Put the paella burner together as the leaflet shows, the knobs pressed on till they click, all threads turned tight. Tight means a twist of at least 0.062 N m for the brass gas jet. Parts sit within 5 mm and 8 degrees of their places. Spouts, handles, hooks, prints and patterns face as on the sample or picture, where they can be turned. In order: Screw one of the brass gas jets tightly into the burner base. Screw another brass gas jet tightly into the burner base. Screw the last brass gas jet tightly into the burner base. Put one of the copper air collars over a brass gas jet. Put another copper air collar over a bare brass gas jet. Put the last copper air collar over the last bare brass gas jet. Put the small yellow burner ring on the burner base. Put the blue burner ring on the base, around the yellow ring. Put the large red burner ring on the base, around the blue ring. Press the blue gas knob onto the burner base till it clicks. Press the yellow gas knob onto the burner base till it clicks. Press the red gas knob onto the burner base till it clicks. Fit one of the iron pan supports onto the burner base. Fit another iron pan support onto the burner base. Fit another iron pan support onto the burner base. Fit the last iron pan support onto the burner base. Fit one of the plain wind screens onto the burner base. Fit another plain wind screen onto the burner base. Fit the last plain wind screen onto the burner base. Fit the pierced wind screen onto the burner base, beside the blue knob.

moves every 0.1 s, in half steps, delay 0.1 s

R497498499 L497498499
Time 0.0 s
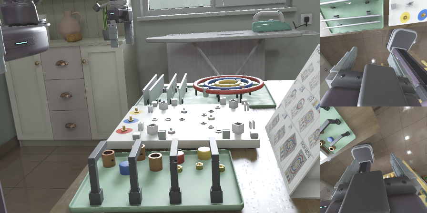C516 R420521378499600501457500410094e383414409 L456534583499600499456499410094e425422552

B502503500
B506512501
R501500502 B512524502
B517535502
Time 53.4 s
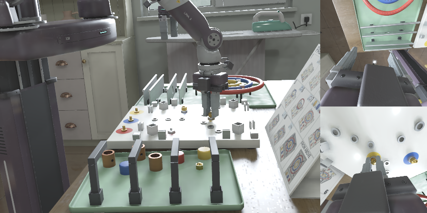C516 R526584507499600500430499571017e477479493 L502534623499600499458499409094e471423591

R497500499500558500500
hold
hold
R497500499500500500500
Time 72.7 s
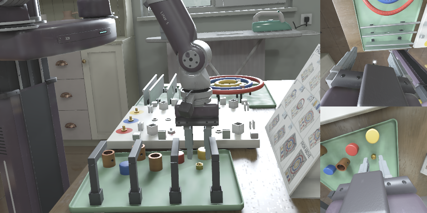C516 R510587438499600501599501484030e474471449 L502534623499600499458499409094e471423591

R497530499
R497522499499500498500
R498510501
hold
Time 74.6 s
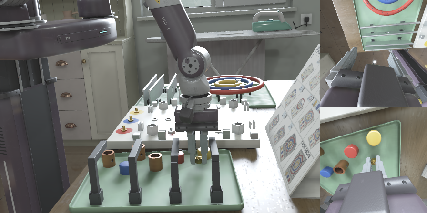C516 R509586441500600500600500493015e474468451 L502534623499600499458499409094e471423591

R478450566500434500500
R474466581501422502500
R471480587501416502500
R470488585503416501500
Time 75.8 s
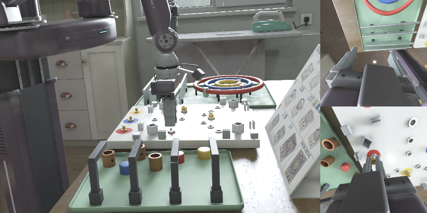C516 R495580483500600500520500598015e473457480 L502534623499600499458499409094e471423591

hold
hold
R495504498
R494510497
R496512497
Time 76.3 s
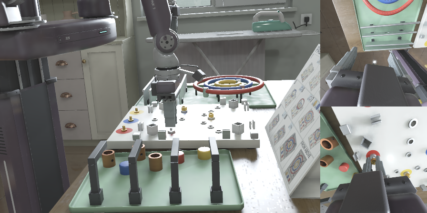C516 R495581483499600500520500598015e473458480 L502534623499600499458499409094e471423591

R499510498500508500500
R499506498500542500500
R497502499500578500500
R497502499500600500500
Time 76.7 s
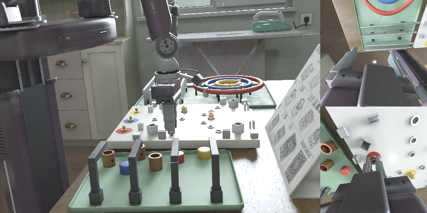C516 R495583483499600500540500592015e473459480 L502534623499600499458499409094e471423591

R497502499500608500500
R497502499500610500500
R497502499500610500500
R497502499500610500500
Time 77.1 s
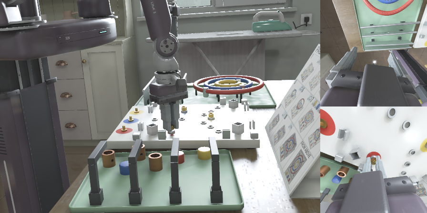C516 R495583483499600500594501535015e473459480 L502534623499600499458499409094e471423591

R497502499500610500500
R497502499500610500500
R497502499502610499500
R497502499502610499500
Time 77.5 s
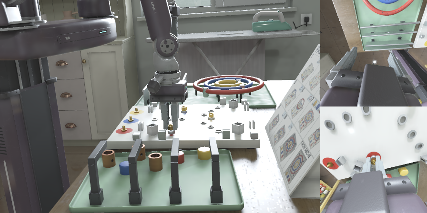C516 R495583483499600500589500454015e473459480 L502534623499600499458499409094e471423591

R497502499501610502500
R496502500501610502500
R496502500500612500500
R496502500500610500500
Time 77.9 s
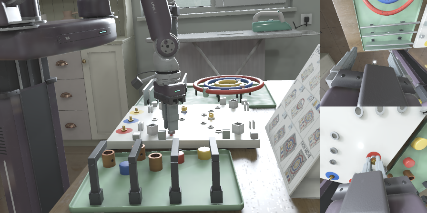C516 R495583483499600500526500403015e473459480 L502534623499600499458499409094e471423591

R496502500503610501500
R496502500503612501500
R496502500500610500500
R496502500500608500500
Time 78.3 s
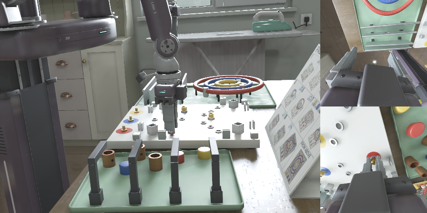C516 R495583483499600500447499415015e473459480 L502534623499600499458499409094e471423591

R496502500503612501500
R496502500502610499500
R496502500500610500500
R496502500501612502500
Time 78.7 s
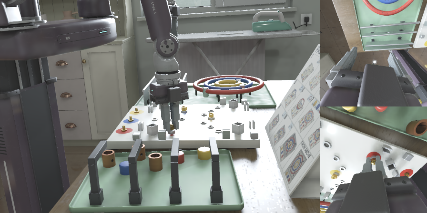C516 R495583482499600500402499482015e473459480 L502534623499600499458499409094e471423591

R496502500500612500500
R496502500500610500500
R496502500503608501500
R497502499500606500500
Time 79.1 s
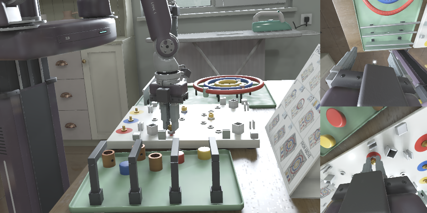C516 R495583483499600500421499561015e473459480 L502534623499600499458499409094e471423591

R497502499500594500500
R497502499502558499500
R497502499500520500500
hold
